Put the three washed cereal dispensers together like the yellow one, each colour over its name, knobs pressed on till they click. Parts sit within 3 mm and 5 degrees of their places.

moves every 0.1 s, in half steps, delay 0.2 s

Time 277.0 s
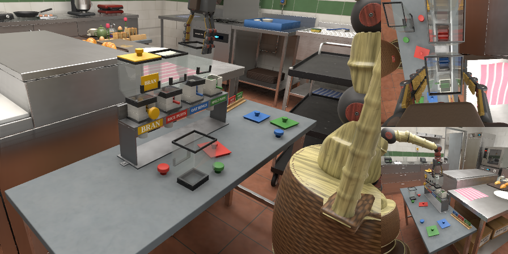C526 R505552528490600501427492568090e583468453

R494504500499500493500
R496506501500500494500
R496508501500500494500
R497506500500500494500
R499504499
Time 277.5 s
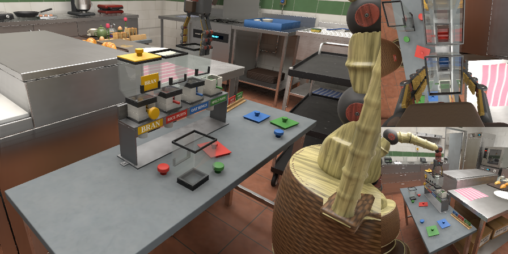C526 R503554528496600501426496568090e580469455

R500502500500500497500
hold
hold
R503500500499500501510
hold
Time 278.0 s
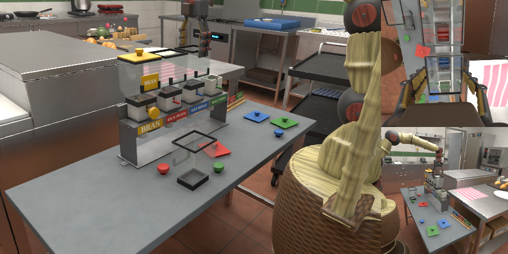C526 R502556528499600501426498568090e578470456

hold
hold
hold
hold
R504496499500500500500
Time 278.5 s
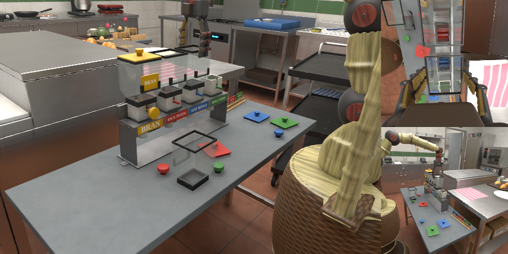C526 R502556528498600500426498568093e578470456

R504494499
hold
hold
hold
R503492500
